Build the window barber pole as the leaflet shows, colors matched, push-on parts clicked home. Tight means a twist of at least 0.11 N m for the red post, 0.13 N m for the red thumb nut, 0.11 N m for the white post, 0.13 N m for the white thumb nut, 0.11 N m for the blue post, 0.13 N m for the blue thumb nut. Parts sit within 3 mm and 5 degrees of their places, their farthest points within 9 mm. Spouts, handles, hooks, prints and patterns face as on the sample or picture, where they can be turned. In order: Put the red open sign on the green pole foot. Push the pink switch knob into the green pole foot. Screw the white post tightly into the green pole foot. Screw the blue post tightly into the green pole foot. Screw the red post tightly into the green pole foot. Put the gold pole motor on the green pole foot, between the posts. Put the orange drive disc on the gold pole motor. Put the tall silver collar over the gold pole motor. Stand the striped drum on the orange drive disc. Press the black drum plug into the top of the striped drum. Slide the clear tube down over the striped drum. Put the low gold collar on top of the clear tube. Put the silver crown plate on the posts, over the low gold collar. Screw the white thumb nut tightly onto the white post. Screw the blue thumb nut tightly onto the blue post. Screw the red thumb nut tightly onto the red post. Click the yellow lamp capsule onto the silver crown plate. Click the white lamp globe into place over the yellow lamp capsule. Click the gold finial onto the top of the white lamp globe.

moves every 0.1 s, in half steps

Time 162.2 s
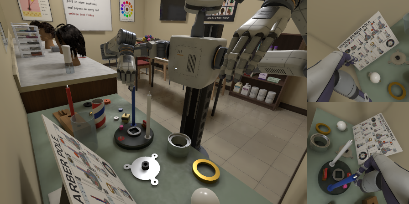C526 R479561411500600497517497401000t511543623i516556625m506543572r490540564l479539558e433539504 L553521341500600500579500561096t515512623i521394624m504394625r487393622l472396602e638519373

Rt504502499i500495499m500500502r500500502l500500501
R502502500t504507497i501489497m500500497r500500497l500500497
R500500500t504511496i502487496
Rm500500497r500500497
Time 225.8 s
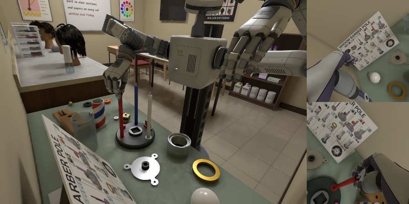C526 R471561388501600498449499414000t508537625i523557626m507545569r490542561l478541556e446502485 L553521341500600500579500561096t515512623i521394624m504394625r487393622l472396602e638519373

Rt514518493
Ri497483493
Rt514519493
Rt509518494i499484493
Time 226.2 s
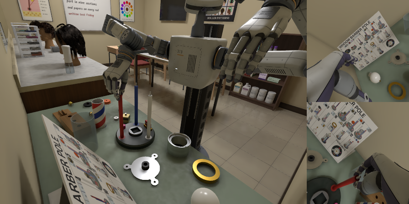C526 R471561388501600498449499414000t510536624i516558625m507545569r490542561l478541556e445502485 L553521341500600500579500561096t515512623i521394624m504394625r487393622l472396602e638519373

Rt507510497i501491496
Rt506498499i500502499
Rt506493500i499506500
hold
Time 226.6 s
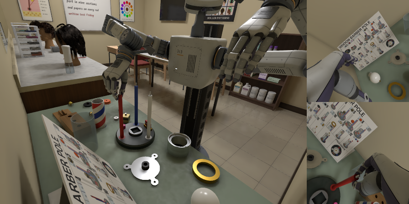C526 R470561388501600498449499414002t513535624i516559625m507545569r490542561l478541556e445502485 L553521341500600500579500561096t515512623i521394624m504394625r487393622l472396602e638519373

hold
Rt500499500
Ri500501500
Ri500499500
Rt499500500i500501500m500500502r500500502l501499502
Rt498500500m499500502l500499502
Ri500501500m499500502r500500502
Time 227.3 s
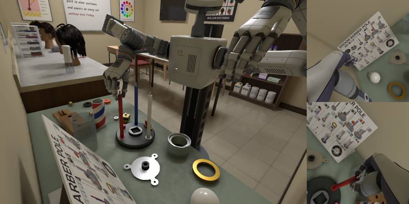C526 R471561388501600498449499414009t516530624i515564625m506545571r490542563l478540557e446502485 L553521341500600500579500561096t515512623i521394624m504394625r487393622l472396602e638519373

Rm499500502r500500502l500500501
Rm500500502l501500501 Li501500500r500513502l500503502
Rr500499501 Li502500500m501500500r501546492l502524507
Rm500500501 Li502500500m502500500r502561468l506556494
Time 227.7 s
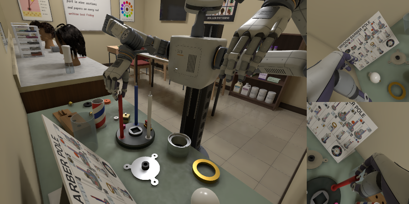C526 R471561388501600498449499414009t515530624i515564625m506545573r490542565l478540558e446502485 L553521341500600500579500561096t515512623i522395624m505394625r488426620l473411608e638519373

Rm500499501r500499501l500499501 Lr502549450l507561465
Rr500499501 Lr502521458l504538454
Rm500499501 Ll501509465
Ll500500488
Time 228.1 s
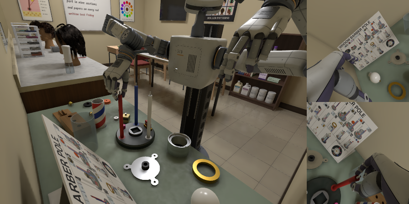C526 R471561388501600498449499414009t515530624i515564625m506544574r490540566l478539559e446502485 L553521341500600500579500561096t515512623i523394624m506394625r490460572l478462565e638519373

Rt500496500i500503500 Lt500498501i501503501m500502500r500500494l501499495
Ri500504500 L490506510504500502500t500488501i500515501m500512500
Rt500496500 L475514523510500506500t500489501
L455524541516498512500t500487501i500511500m500512500
